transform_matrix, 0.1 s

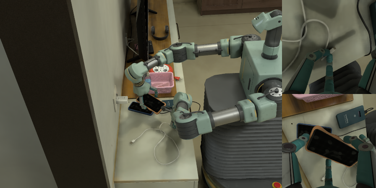R 584 -162 117, -22 -23 -95, -71 70 -1, 97, tips 0 -65 148, 45 26 147, -46 24 147. L 425 -44 19, 10 -24 -96, 12 -96 26, 68, tips 0 112 126, 7 -2 146, -7 -2 146. Base. Camera 507 1217 1280, 6 -77 -63, -100 -2 -7
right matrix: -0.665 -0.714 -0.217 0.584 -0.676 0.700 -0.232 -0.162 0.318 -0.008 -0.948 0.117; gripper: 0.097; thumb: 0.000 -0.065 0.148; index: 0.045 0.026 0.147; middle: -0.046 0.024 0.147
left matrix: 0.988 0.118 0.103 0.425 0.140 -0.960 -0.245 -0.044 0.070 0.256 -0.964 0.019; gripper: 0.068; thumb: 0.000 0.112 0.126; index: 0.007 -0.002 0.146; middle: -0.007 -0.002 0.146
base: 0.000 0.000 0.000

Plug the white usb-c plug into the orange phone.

right matrix: -0.665 -0.714 -0.218 0.584 -0.676 0.700 -0.232 -0.162 0.319 -0.007 -0.948 0.118; gripper: 0.082; thumb: 0.000 -0.051 0.149; index: 0.023 0.015 0.144; middle: -0.024 0.015 0.145
left gripper: 0.078; thumb: 0.000 0.111 0.127; index: -0.015 -0.001 0.133; middle: 0.015 -0.001 0.133
